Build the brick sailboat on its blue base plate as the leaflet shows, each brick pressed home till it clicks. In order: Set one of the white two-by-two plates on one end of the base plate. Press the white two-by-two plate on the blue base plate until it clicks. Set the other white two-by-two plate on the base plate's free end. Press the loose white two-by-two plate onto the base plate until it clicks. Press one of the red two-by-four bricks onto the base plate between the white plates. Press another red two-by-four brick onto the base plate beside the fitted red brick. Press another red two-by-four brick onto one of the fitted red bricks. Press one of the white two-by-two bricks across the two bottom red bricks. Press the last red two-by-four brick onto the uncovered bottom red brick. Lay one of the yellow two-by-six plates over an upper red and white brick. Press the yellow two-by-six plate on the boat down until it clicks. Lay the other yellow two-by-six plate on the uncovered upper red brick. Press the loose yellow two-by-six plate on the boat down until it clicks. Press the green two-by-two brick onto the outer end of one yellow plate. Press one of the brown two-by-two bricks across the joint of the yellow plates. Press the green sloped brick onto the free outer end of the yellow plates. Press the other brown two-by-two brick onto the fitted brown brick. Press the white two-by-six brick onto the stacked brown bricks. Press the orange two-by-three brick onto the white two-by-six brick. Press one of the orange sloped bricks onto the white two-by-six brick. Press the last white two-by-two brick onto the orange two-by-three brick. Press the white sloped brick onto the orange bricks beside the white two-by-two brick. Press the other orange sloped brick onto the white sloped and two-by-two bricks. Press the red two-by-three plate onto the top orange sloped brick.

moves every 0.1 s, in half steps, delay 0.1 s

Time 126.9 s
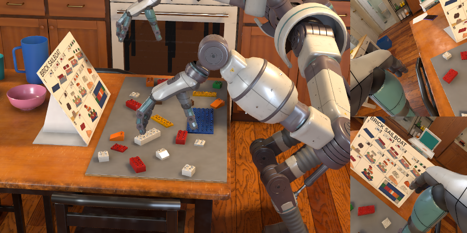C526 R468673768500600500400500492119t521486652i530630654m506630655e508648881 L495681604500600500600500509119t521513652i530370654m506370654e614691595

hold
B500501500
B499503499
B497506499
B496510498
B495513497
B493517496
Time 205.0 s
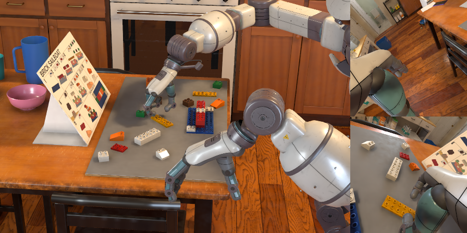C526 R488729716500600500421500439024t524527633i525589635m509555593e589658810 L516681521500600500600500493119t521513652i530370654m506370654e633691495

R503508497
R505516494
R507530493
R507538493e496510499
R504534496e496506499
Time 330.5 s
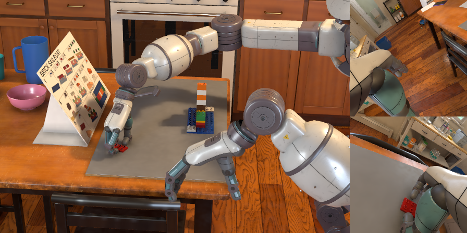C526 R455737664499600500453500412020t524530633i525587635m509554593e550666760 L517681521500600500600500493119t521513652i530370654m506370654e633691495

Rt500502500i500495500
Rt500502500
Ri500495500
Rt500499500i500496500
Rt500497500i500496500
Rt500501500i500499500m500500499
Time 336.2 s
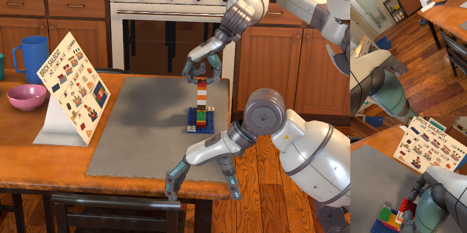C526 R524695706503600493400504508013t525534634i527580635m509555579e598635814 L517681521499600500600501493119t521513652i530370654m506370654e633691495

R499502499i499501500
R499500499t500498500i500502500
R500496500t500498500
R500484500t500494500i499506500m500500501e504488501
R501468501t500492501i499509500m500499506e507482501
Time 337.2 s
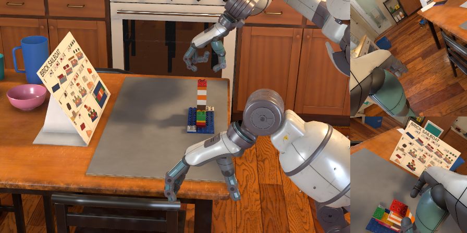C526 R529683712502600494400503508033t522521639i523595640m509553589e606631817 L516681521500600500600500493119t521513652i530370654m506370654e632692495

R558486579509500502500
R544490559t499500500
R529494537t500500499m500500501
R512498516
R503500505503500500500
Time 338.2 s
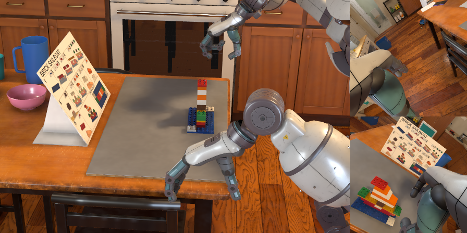C526 R542679730500600500400500508034t523520639i523596641m509554593e626639827 L516681521500600500600500493119t521513652i530370654m506370654e632692495

hold
hold
hold
hold
hold
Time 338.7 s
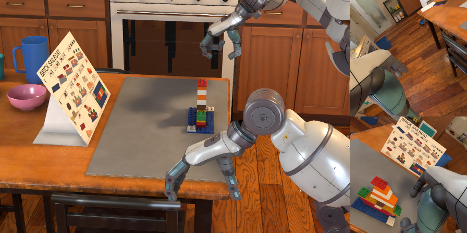C526 R542679730500600500400500508034t523520639i523596641m509554593e626639827 L516681521500600500600500493119t521513652i530370654m506370654e632692495

done
